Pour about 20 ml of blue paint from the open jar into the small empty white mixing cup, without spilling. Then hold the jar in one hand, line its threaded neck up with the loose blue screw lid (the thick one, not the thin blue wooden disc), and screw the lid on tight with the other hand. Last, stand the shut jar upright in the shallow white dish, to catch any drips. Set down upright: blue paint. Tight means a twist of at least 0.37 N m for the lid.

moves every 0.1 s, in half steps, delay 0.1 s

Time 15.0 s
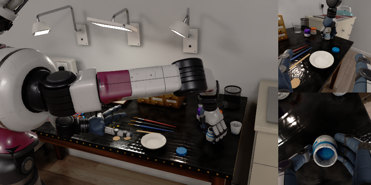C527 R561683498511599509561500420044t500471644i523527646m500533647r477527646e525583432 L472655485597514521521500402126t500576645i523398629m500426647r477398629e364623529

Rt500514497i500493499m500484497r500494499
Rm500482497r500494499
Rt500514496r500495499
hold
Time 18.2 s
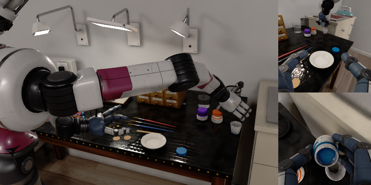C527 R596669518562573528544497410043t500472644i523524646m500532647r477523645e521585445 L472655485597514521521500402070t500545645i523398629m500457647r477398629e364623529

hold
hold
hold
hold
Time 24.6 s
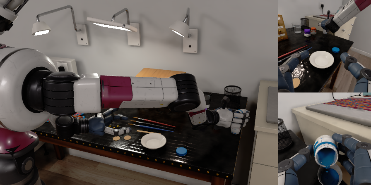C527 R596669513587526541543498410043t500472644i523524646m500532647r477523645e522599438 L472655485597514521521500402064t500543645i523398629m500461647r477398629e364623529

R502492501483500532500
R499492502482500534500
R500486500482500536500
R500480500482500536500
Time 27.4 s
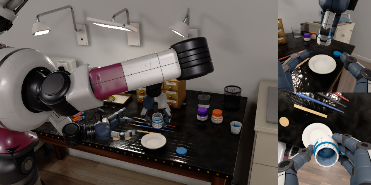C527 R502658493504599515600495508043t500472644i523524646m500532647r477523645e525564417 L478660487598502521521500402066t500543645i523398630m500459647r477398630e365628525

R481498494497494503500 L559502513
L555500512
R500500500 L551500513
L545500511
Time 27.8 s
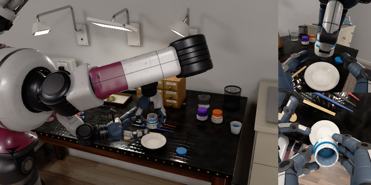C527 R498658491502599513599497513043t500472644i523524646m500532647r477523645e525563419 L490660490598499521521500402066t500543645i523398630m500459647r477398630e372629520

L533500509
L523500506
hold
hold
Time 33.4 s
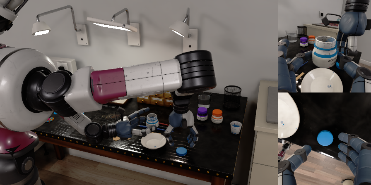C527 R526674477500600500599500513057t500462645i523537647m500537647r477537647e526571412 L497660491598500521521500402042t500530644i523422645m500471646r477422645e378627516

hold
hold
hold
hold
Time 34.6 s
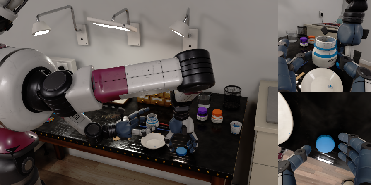C527 R526683477500600500599500513057t500462645i523537647m500537647r477537647e526572417 L497660491598500521521500402042t500530644i523422645m500471646r477422645e378627516

R500510500
hold
R500502500
hold
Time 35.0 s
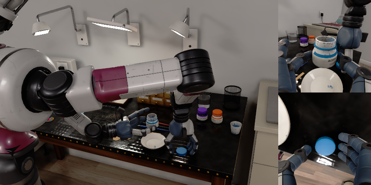C527 R526684477500600500599500513057t500462645i523537647m500537647r477537647e526573418 L497660491598500521521500402042t500530644i523422645m500471646r477422645e378627516

hold
hold
hold
hold
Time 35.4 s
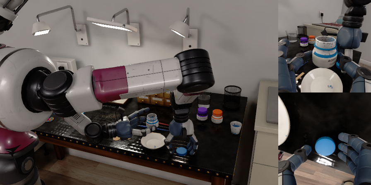C527 R526684478500600500599500513057t500462645i523537647m500537647r477536647e526573418 L497660491598500521521500402042t500530644i523422645m500471646r477422645e378627516

hold
Rt500502500i500498499m500498500r500498499
Rt500505500i500495500m500495500r500495500
Rm500495500r500495500
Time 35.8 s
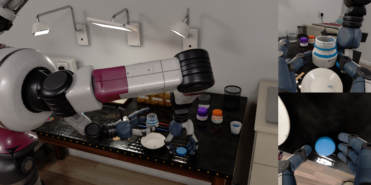C527 R526684478500600500599500513055t500463645i523535646m500536647r477535646e526573418 L497660491598500521521500402042t500530644i523422645m500471646r477422645e378627516

Rt500505500i500495500m500495500r500495500
Rt500505500i500495500m500495500r500495500
Rt500505500i500495500m500495500r500495500
Rt500505500i500495500m500495500r500495500
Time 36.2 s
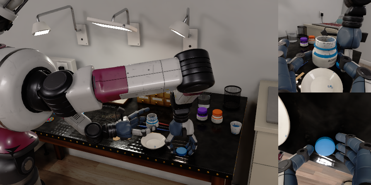C527 R526684478500600500599500513046t500468645i523530647m500532647r477529647e526573418 L497660491598500521521500402042t500530644i523422645m500471646r477422645e378627516

Rt500505500i500495500m500495500r500495500
Rt500505500i500495500m500495500r500495500
Rt500499500i500495500m500499500r500495500
Rt500499500i500495500r500495500
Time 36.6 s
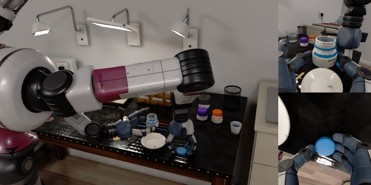C527 R526684478500600500599500513040t500472645i523525647m500530647r477524647e526573418 L497660491598500521521500402042t500530644i523422645m500471646r477422645e378627516

Ri500495500r500495500
Ri500495500r500495500
Ri500495500r500495500
Ri500495500r500495500
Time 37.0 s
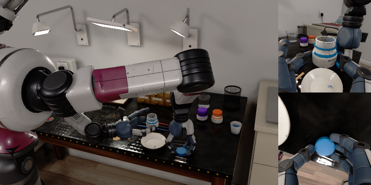C527 R526684478500600500599500513042t500470645i523519647m500530647r477518647e526573418 L497660491598500521521500402042t500530644i523422645m500471646r477422645e378627516

Ri500495500r500500499
Rt500502500i500499500r500499500
Rt500515496i500494498m500492499r500493498
Rt500527490i500488495m500486496r500486495
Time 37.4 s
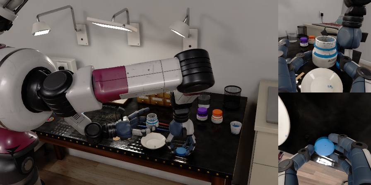C527 R526684478500600500599500513041t500470645i523517647m500529647r477517647e526573418 L497660491598500521521500402042t500530644i523422645m500471646r477422645e378627516

Rt500533486i500483493m500483495r500482493
Rt500531486m500482495
Ri500483493r500483493
Rm500481494
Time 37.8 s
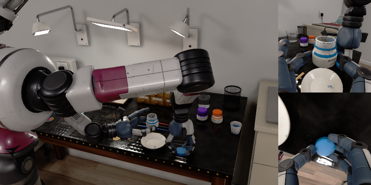C527 R526684478500600500599500513037t500474644i523516646m500528646r477515646e526573418 L497660491598500521521500402042t500530644i523422645m500471646r477422645e378627516

hold
hold
R500484500500496500500
R500464500500492500500
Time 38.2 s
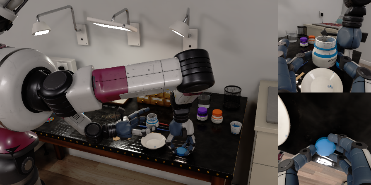C527 R526683477500600500599500514036t500474644i523515646m500528646r477515646e526572417 L497660491598500521521500402042t500530644i523422645m500471646r477422645e378627516

R500438500500490500500
R500416500500486500500
R500400500500482500500
R498394499499480502500
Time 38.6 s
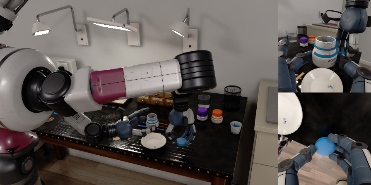C527 R526666478501600500597499524036t500474644i523515646m500528646r477515646e526570407 L497660491598500521521500402042t500530644i523422645m500471646r477422645e378627516

R492394504497476501500
R485400508498472499500
R472420516498468499500
R460444520499464502500
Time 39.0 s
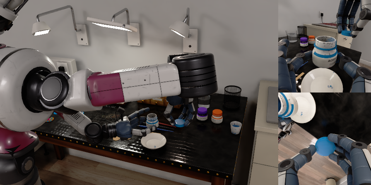C527 R524647479501600500592499540036t500474644i523515646m500528646r477515646e525568402 L497660491598500521521500402042t500530644i523422645m500471646r477422645e378627516

R451466526499462502500
R447480527500464500500
R444490528500464500500
R444494530499462502500
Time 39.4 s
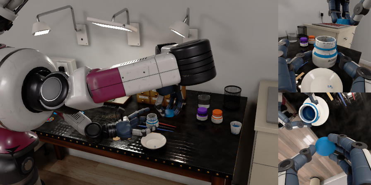C527 R513640484501600500578499563036t500474644i523515646m500528646r477515646e524562407 L497660491598500521521500402042t500530644i523422645m500471646r477422645e378627516

R442498529499462502500
R444502528500464500500
R454512523500472500500
R467524516501480503500
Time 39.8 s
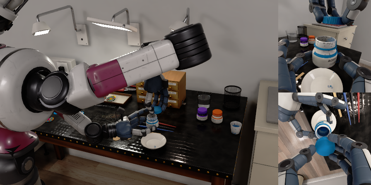C527 R501641491501600499556500583036t500474644i523515646m500528646r477515646e522555420 L497660491598500521521500402042t500530644i523422645m500471646r477422645e378627516

R482528509501488503500
R495522503
R500512500
hold
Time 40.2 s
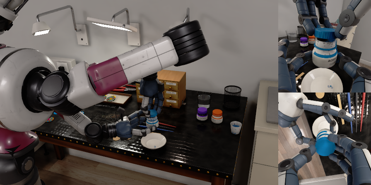C527 R498646492500600500552500586036t500474644i523515646m500528646r477515646e522555423 L497660491598500521521500402042t500530644i523422645m500471646r477422645e378627516

hold
hold
hold
hold
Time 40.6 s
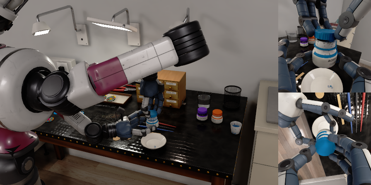C527 R498646492500600500552500585036t500474644i523515646m500528646r477515646e522555423 L497660491598500521521500402042t500530644i523422645m500471646r477422645e378627516

hold
R500502500
R500504500
R502508501
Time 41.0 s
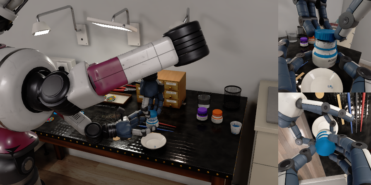C527 R498646492500600500552500585036t500474644i523515646m500528646r477515646e522556423 L497660491598500521521500402042t500530644i523422645m500471646r477422645e378627516

R502508501
R500504500
R498502499
R500502500
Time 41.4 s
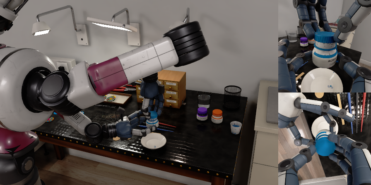C527 R498647492500600500552500585036t500474644i523515646m500528646r477515646e523556424 L497660491598500521521500402042t500530644i523422645m500471646r477422645e378627516

R500504500
hold
hold
hold
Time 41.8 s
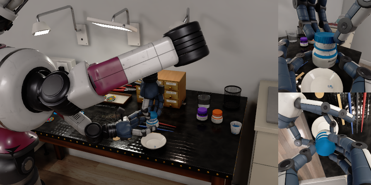C527 R498647492500600500552500585036t500474644i523515646m500528646r477515646e523556424 L497661491598500521521500402042t500530644i523422645m500471646r477422645e378628516

hold
hold
hold
hold
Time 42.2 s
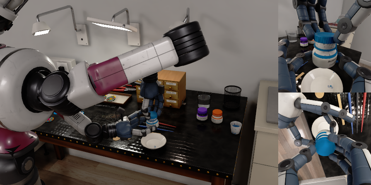C527 R498647492500600500552500585036t500474644i523515646m500528646r477515646e523556424 L497661491598500521521500402042t500530644i523422645m500471646r477422645e378628516

hold
hold
R500500500
R500498500
